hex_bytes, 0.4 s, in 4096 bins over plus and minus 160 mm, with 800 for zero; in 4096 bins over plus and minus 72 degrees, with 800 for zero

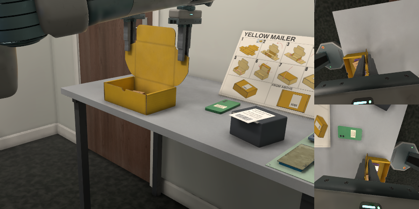R 98 211 1195, -2 100 -2, -69 -3 -72, 12. L -111 211 1394, -2 100 -2, 69 3 72, 11. Base. Camera 403, 1 31 95, 100 -2 0

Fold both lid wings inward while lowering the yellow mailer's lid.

800800800800800800F777FA7FE8047F67F97FDF94800800800
